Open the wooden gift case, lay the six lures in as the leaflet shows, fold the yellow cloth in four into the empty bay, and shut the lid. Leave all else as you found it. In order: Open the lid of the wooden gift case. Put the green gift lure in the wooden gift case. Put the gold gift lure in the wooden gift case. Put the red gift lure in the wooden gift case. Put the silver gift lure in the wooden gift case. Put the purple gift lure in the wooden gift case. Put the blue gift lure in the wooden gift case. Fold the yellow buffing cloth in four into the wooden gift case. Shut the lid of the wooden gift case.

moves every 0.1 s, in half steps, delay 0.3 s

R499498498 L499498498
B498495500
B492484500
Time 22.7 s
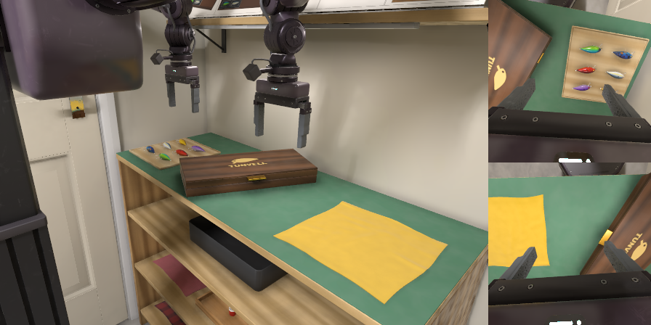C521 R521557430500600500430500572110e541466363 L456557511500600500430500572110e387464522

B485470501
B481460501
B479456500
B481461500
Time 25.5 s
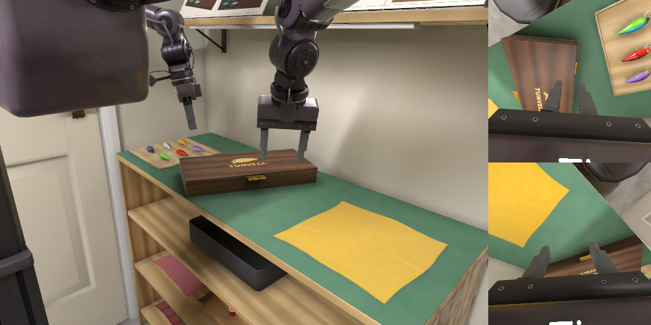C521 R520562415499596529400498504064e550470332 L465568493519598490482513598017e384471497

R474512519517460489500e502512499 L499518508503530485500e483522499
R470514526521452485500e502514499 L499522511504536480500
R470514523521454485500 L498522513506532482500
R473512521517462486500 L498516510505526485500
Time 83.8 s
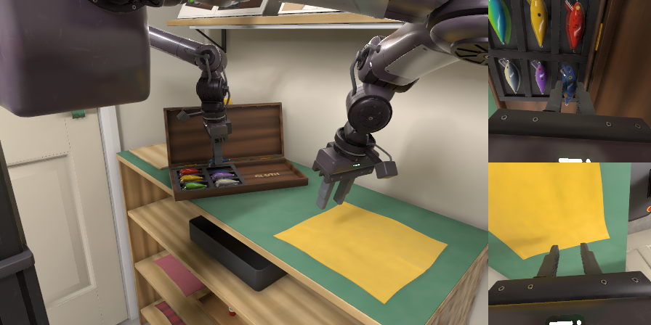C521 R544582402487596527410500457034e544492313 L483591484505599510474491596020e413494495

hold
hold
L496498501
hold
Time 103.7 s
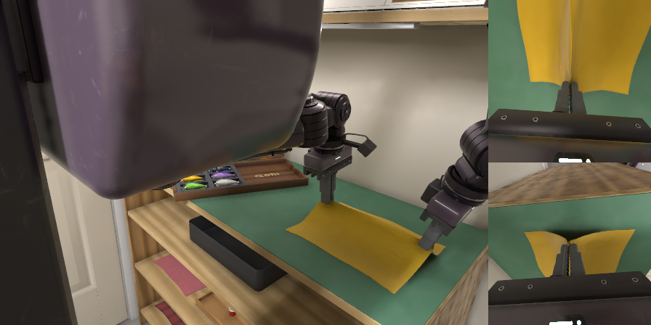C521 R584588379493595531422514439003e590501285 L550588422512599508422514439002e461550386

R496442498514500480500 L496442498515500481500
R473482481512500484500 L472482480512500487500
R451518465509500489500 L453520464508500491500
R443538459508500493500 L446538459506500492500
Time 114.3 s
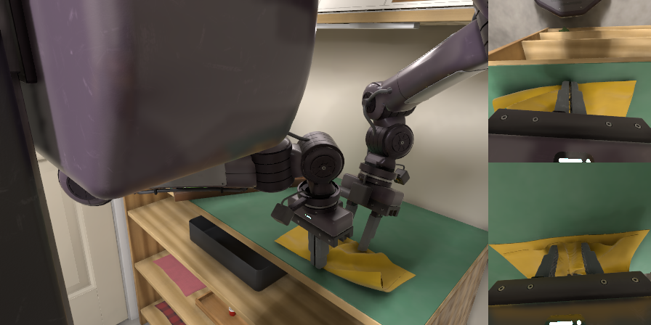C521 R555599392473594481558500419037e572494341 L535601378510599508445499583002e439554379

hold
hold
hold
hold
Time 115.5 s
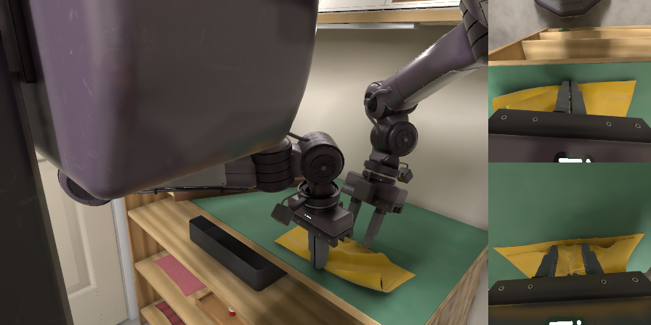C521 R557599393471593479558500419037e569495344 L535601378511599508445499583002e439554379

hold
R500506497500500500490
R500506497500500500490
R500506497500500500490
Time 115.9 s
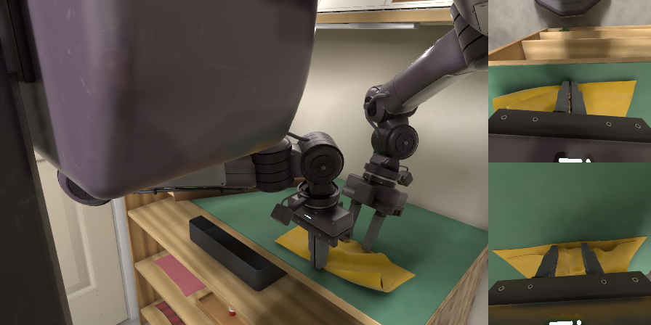C521 R557600393470593479558500419037e569496345 L535601378511599508445499583002e439554379

hold
hold
R499506496499500498490
R499506496500500500490
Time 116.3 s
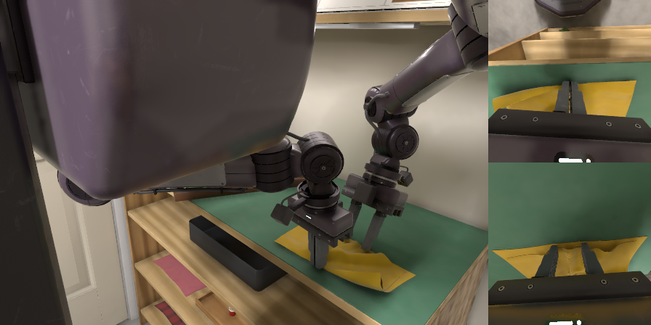C521 R557600393470593479558500419033e568496345 L535601378511599508445499583002e439554379

R500506494500500500491
R500506494500500500491
R500506494499500498491
hold
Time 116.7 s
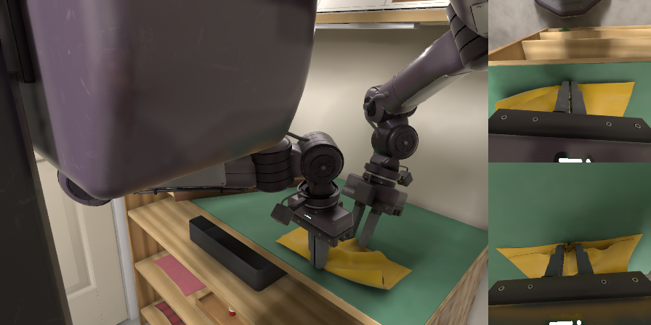C521 R557600393469593479558500419019e568496345 L535601378511599508445500583002e439554379

hold
R500506494502500499495
R500506494502500499495
R500506494500500500495
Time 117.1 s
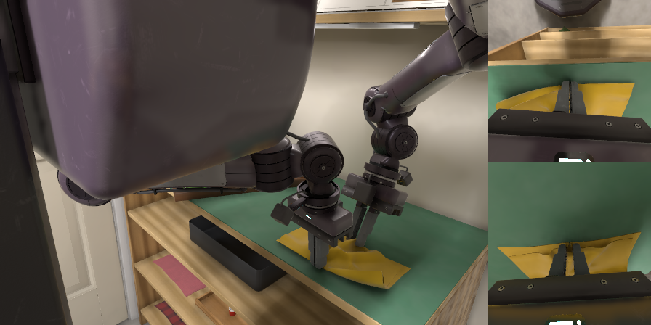C521 R557600394470593478558500419011e568496345 L535601378511599508445500583002e439554379

hold
hold
hold
hold
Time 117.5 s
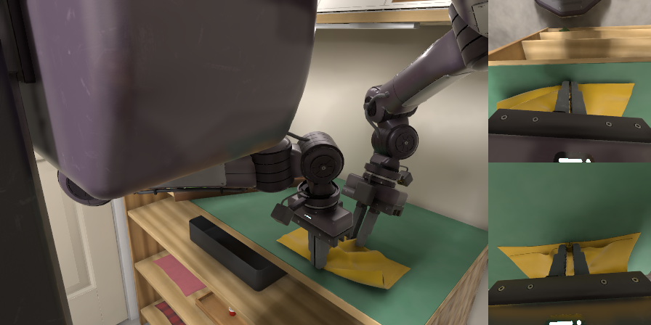C521 R557600393469593479558500419008e568496345 L535601378511599508445500583002e439554379

hold
R491478489503500492500 L494476490500498497500
R484450485508500485500 L488446484503498495500
R481430485512500484500 L483428483505498493500
R479424481512500484500 L480424483505498493500
R478424484512500484500e531446468 L480424486505496493500
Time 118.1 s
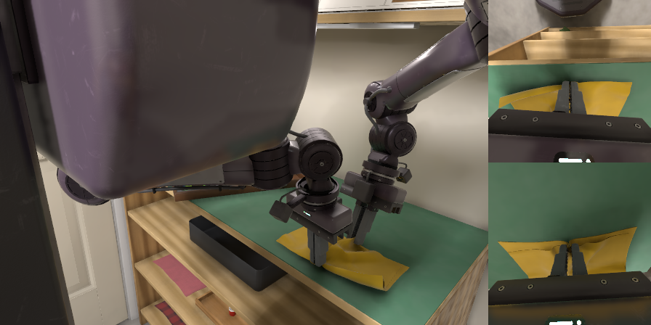C521 R556597392473594480558499419007e571495343 L534597377512599508444500583002e439554379

R478428487512498484500e519432479 L482424489505496493500
R480430486511498485500e511436482 L484426490505498493500e504496517
R481432490511500485500e505442488 L483430493506498492500e506500516
R493448504509506486500e494450500 L489448509508502491500e499498520
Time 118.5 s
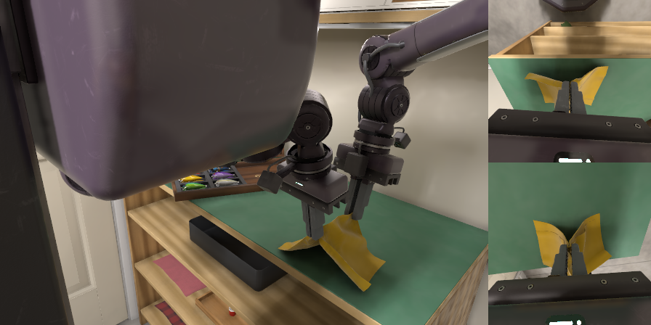C521 R552580389486598490558500419007e581484332 L530580374517598512443500582002e436553386

R501468520508510488500e488468510 L497466527509508489500e489494520
R505480533508510488500e488484516 L501478541509510486500
R506484540508508488500e484490522 L502484548508510488500
R503484540508506488500 L500484545506506492500
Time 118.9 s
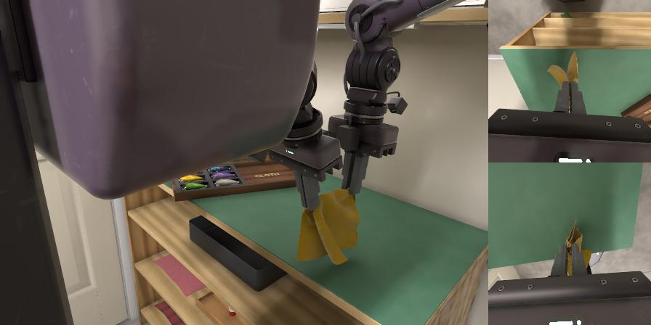C521 R550567389497600498556500417007e582470330 L528567375524595517443500582002e437552390

R499482535508502488500 L497482537505502493500
R495480531508498485500 L498480528502498496500
R493480525508494485500 L496482520499494498500
R493488514 L495490510
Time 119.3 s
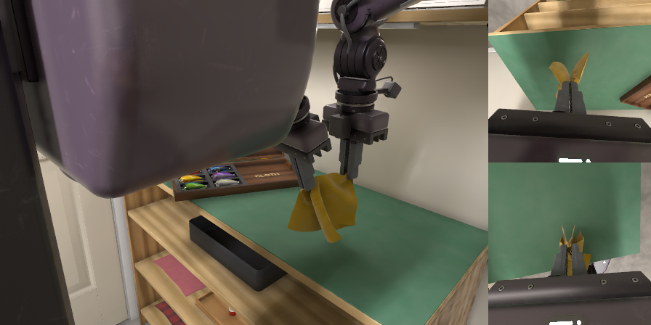C521 R551564398506600504552501414007e579467334 L528563385533592520448500586002e432551393

hold
hold
hold
hold
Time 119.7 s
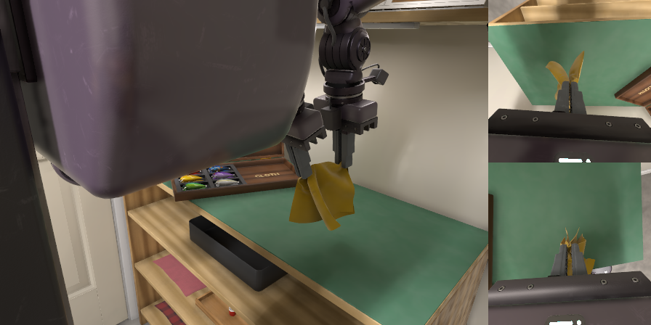C521 R549561403514599509554500416007e575464338 L528560389533592521446501584002e430551391

hold
L500498497
hold
R500498497
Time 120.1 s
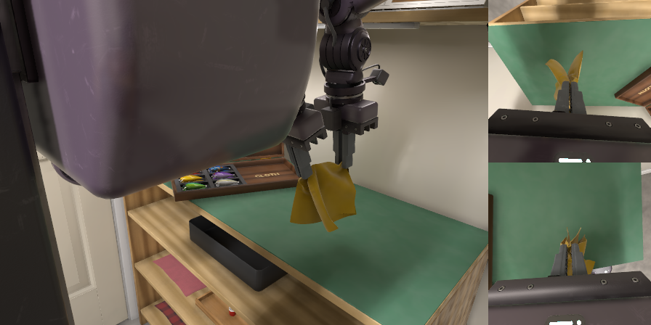C521 R550561403514599509554500416007e575464338 L528560389533592521446500584002e430551392

L499500496
hold
hold
L499498498
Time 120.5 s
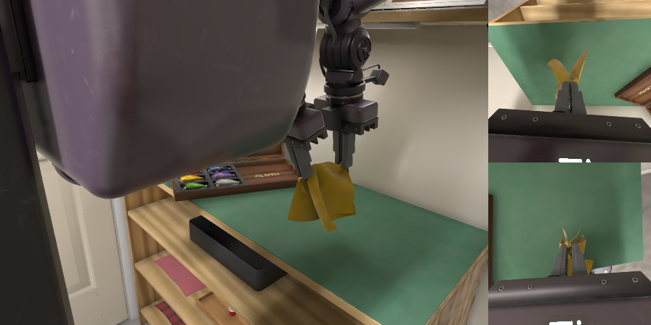C521 R550561402513599509554500416007e575464338 L528560389533592521446500584002e431551392

hold
hold
hold
hold
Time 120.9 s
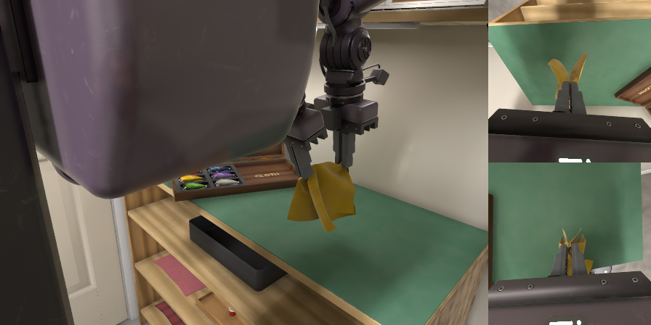C521 R550561402513599509554500416007e575464338 L528560389533592521446500584002e431551392

hold
hold
hold
hold
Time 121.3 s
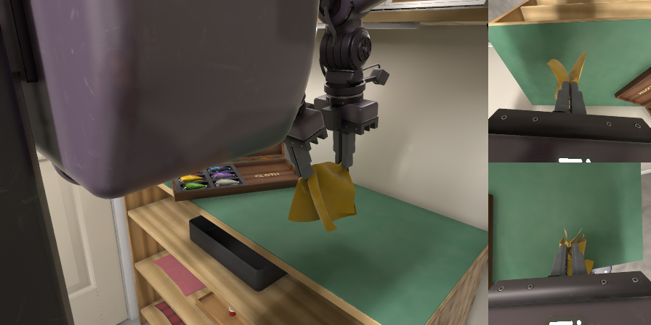C521 R550561402513599509554500416007e575464338 L528560389533592521446500584002e431551392

hold
hold
hold
hold
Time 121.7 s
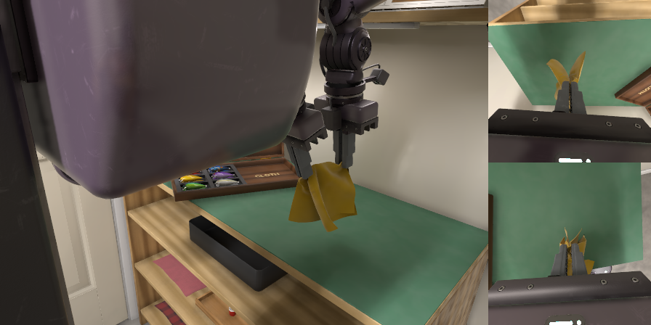C521 R550561402513599509554500416007e575464338 L528560389533592521446500584002e431551392

B500502501
B500509507
B499521515
B498533524
